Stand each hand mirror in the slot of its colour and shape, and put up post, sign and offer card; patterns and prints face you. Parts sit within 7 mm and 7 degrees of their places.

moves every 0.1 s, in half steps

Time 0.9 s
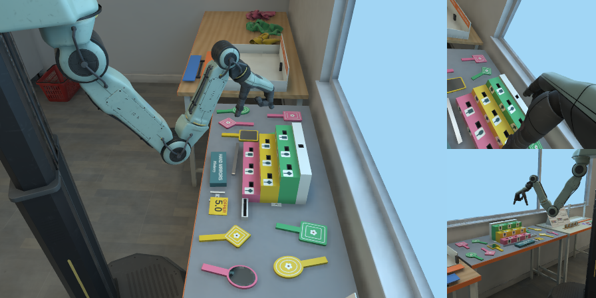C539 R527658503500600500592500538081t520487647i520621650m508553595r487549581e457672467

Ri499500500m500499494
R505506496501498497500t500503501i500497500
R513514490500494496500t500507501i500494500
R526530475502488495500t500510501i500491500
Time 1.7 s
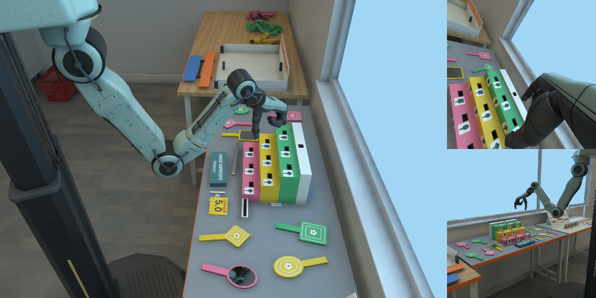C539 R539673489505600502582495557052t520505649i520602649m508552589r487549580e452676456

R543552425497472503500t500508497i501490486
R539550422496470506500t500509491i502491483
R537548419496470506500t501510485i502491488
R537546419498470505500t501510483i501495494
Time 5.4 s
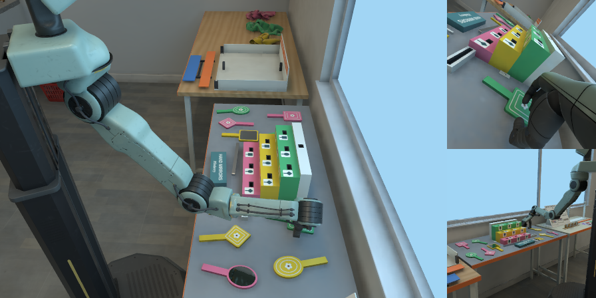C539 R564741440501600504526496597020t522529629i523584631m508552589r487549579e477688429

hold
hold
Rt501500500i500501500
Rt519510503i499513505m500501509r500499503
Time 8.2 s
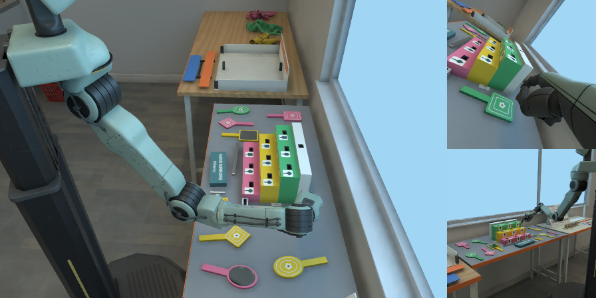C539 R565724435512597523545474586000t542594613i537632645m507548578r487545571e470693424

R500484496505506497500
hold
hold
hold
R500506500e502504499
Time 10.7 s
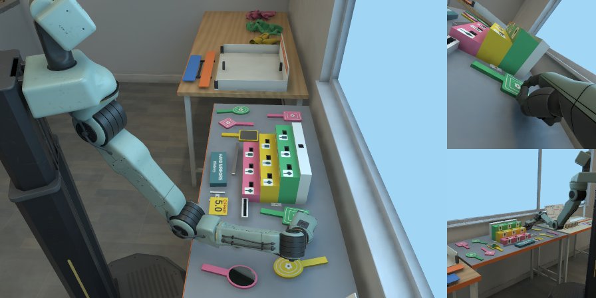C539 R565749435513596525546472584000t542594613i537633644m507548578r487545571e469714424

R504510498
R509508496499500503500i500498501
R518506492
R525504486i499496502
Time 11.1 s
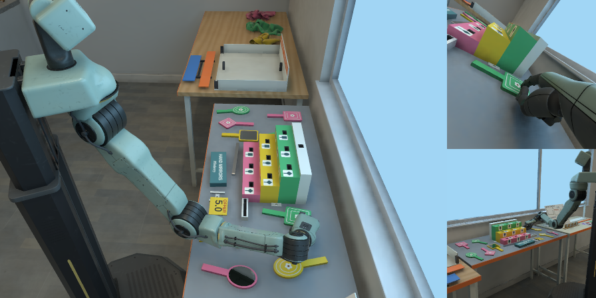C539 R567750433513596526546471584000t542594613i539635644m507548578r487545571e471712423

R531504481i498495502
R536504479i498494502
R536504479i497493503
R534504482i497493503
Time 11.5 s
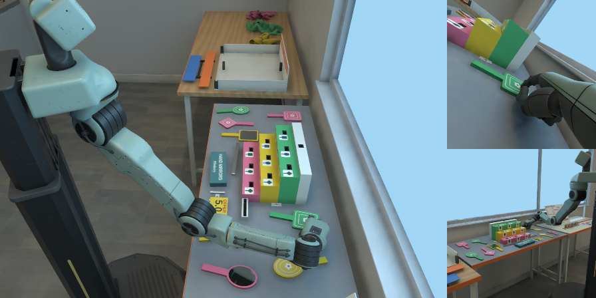C539 R574750429512596526546471584000t542594613i538634644m507548578r487545571e478705419

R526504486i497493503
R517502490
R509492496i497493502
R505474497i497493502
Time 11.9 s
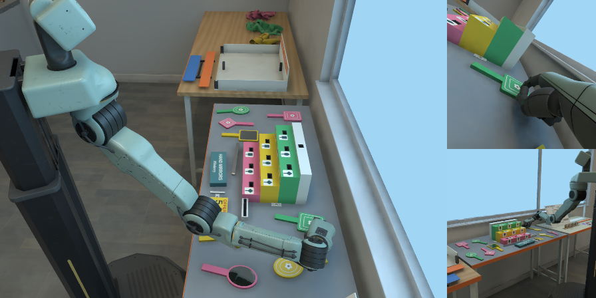C539 R578748427512596525546472584000t542594613i536629646m507548578r487545571e482701417

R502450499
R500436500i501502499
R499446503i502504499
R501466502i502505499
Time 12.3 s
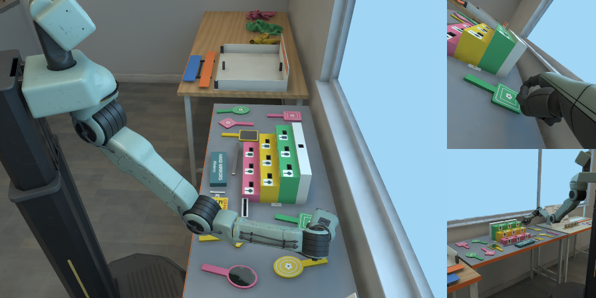C539 R578736427513596524546473584000t542594613i536630646m507548578r487545571e482700417

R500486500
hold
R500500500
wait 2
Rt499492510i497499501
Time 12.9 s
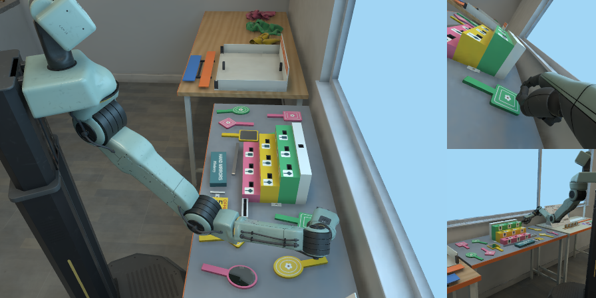C539 R578735427512596524546473584000t542594613i537632645m507548578r487545571e482700417

Rt496467529i492497502m501501503r500501502
Rt490434537i488495502m501503508r500501505
Rt482409525i490494502m501502508r500502507
Rt484434510i491496501m501502507r500503507
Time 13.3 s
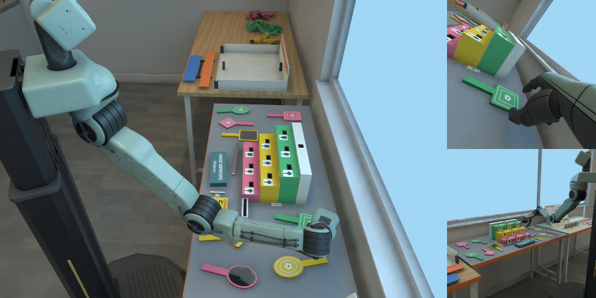C539 R578735427512596524546473584036t533534651i525628648m508550584r487546575e482700417

Rt487455497m500502505
Rt494481496r500501502
Rt497489497
Rt499495499
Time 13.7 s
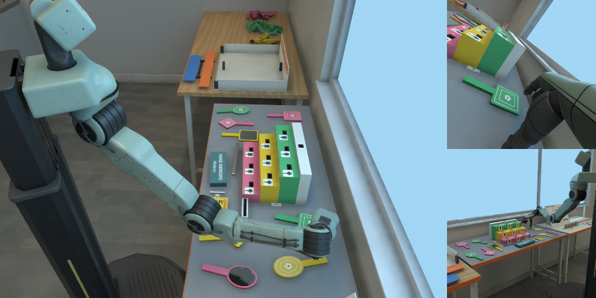C539 R578735427512596524546473584080t520490648i520626648m508552589r487548580e482700417

hold
hold
hold
R492498510496496500500t500501500i499492502
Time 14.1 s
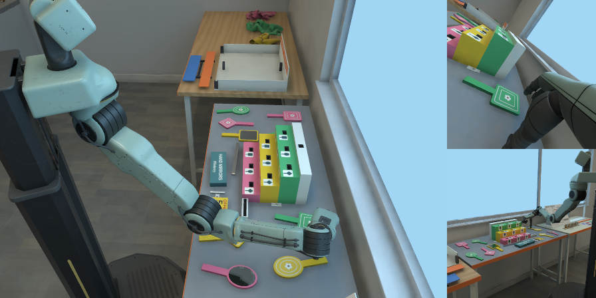C539 R578735427512596524546473584083t520487648i520626648m508552589r487548580e482700417

R481498520492492502500t500504501i499489502
R465498534485486507500t500507501i500487501
R455498545480482509500t500510501i500488500
R456494567477480508500t500511500i500489500
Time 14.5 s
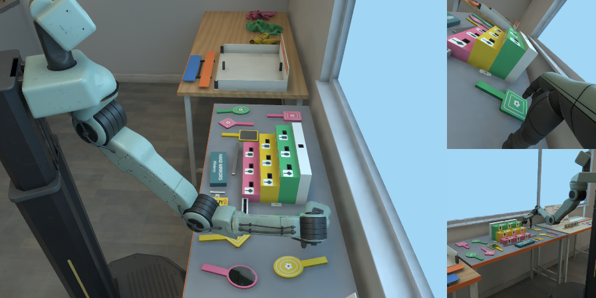C539 R571735434507599515538484591068t520494649i520611650m508552589r487548580e481704423

R463494581480480509500t500511500i500490498
R475510575485482507500t500511500i500489492
R488530560493488503500t500510499i501490487
R495532533496494502500t500510493i502491483
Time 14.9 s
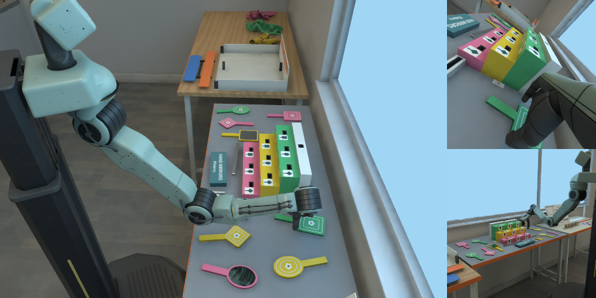C539 R565738449502600504527496596047t520508649i520595642m508552589r487548580e480707432

R497526512t501511486i502491488
R499514503t502511482i502495494
R500504500t502509486i501496499
Ri501496500
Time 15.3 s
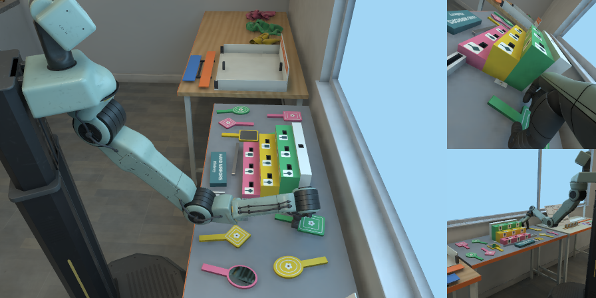C539 R564741451501600503526497596028t522522631i523587631m508552589r487548580e479708434

Rt500503498i500497500
hold
Rt500502500
Rt500503500
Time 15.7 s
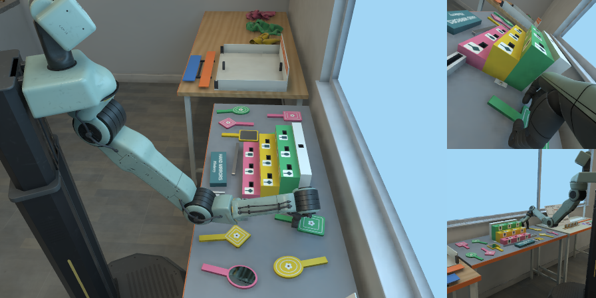C539 R564741450501600503526497596023t522526629i523584631m508552589r487548580e479708433

R500506500t500502499i500498499
R500520500501500502500i500499500
R498532501t500501500i500501500
R500532500i500501500
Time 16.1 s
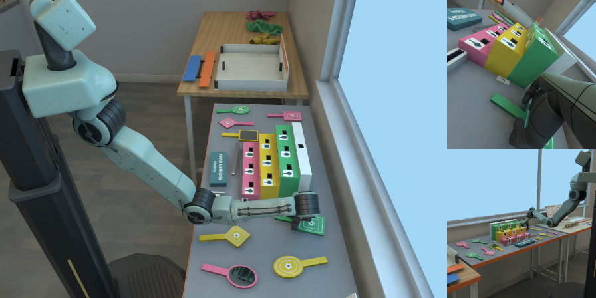C539 R564746451500600504526496596021t522528629i523584630m508552589r487548580e479708433

R500528500
R500520500
R500512500
R500504500
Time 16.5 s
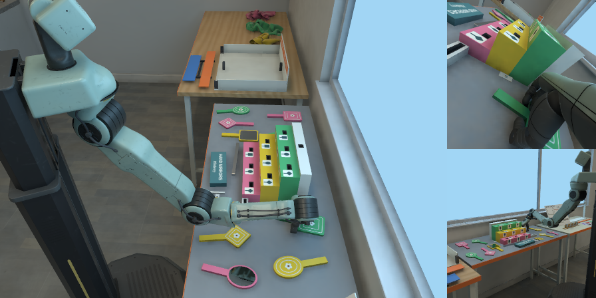C539 R564749450501600504526496596020t522529628i523584630m508552589r487548580e478709434

hold
R500504500t500503500i500498500
Rt500505500i501495500
hold
Ri500495501
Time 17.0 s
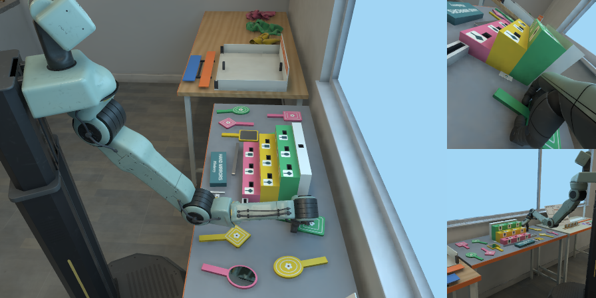C539 R564750450501600503526497596014t522533628i523580630m508552589r487548580e478709434

Ri500496501
Ri500496501
Rt500502500i501495500
Rt500503500i501495500
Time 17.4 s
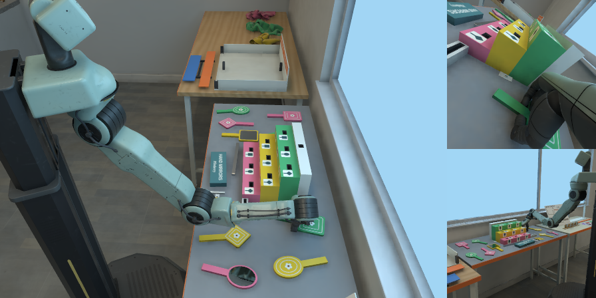C539 R564750450501600504526496596010t522535628i524575630m508552589r487548580e478709434

Rt500504500i501495500
Rt500499500i500499500
Rt500503499i500496498m500500498r500500498
Rt501508497i501493496m500500496r500500496
R498502501t501511496i501491495
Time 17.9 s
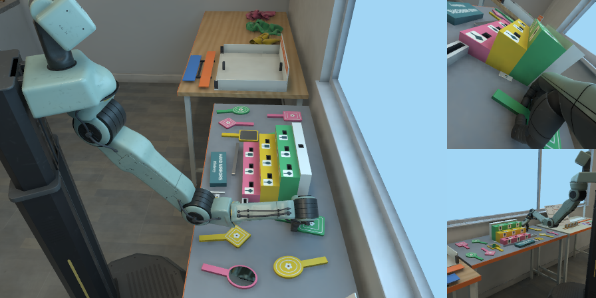C539 R564750450501600504526496596007t522536628i524573630m508552587r487548578e478709434

R498496501t501509497i502491496m500500496r500500496
R498488501t501510497i502489496m500500496r500500497
R500478500t501510496r500500497
R502470499m500500496r500501497
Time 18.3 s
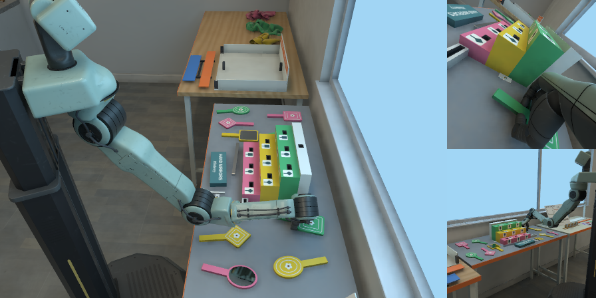C539 R564747450501600504526496596007t522537628i524572631m508552582r487548573e478709434

R500464500m500500496r500501497
R500466500
R500482500m501500497r500501497
hold
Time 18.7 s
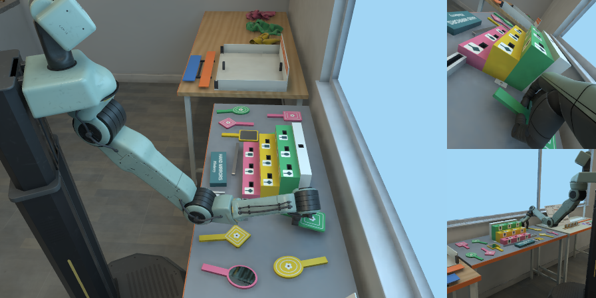C539 R564741450501600504526496596007t522537628i524572631m508552578r487550570e479708433

Rm500501498r500501498
Rr500501498
R500494500
R502480499
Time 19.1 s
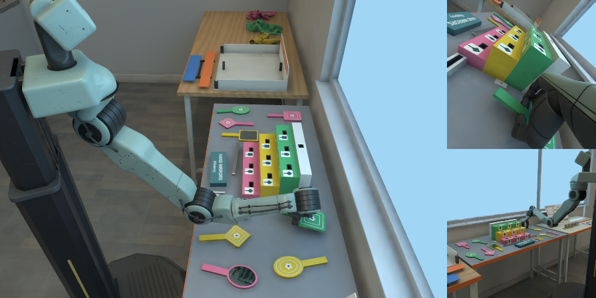C539 R564740450500600504526496596007t522537628i524572631m508553576r487551567e480708433

R503458497500500496500
R502432490500502487500
R503414488500502476500
R501414488499500470500
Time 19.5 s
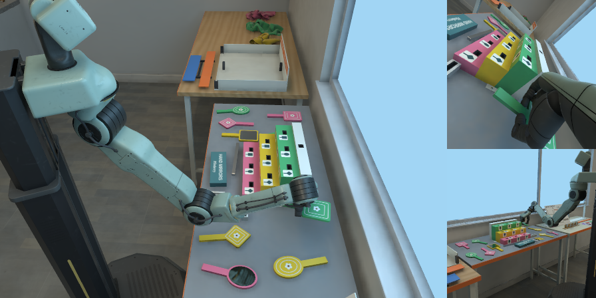C539 R566724448514599503527493596007t522537628i524572631m508553576r487551567e480707432

R500422496497500466500
R500430509497500464500
R500434524497498464500
R501438541495498465500
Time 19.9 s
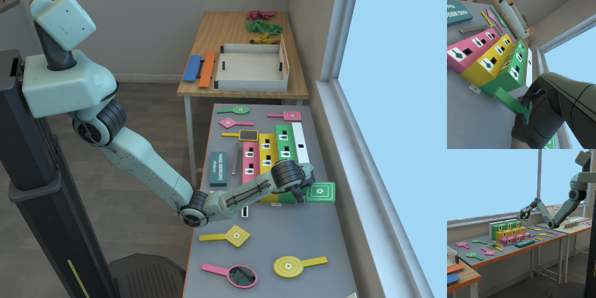C539 R567709451541591501524489596007t522537628i524572631m508553576r487551567e476711433

R504440560493498466500
R502444576493496466500
R503448587496496467500
R501456592496496469500
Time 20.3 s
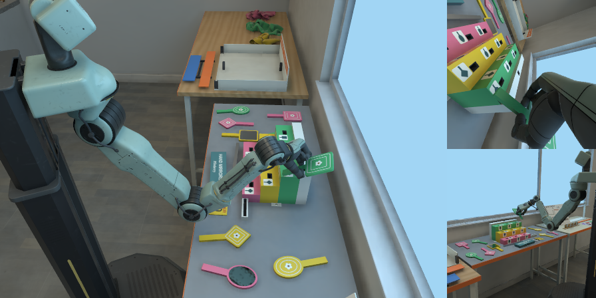C539 R569696468562578498518488598007t522537628i524572631m508553576r487551567e473714441

R500464595496494469500
R500468599497494466500
R498474600497496466500
R496480601497496466500
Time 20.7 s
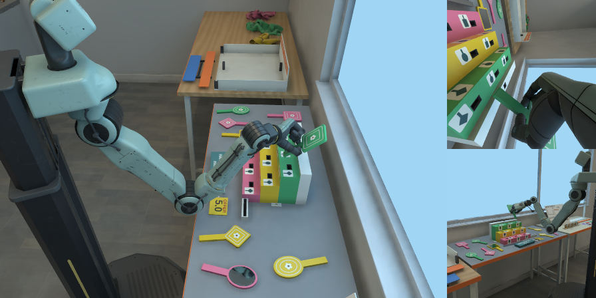C539 R569689490580560498512487598007t522537628i524572631m508553576r487551567e468718452

R495488599497496464500
R494492596496496462500
R494494591496496462500
R496496586494496463500
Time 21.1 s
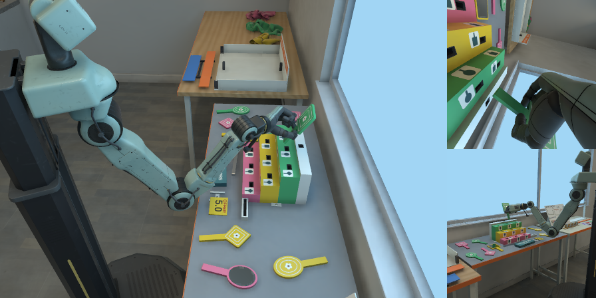C539 R569685512593536499506488599007t522537628i524573631m508553576r487551567e458723461

R497498583492498464500
R496498581492500464500
R493500580492498464500
R490502579492498464500
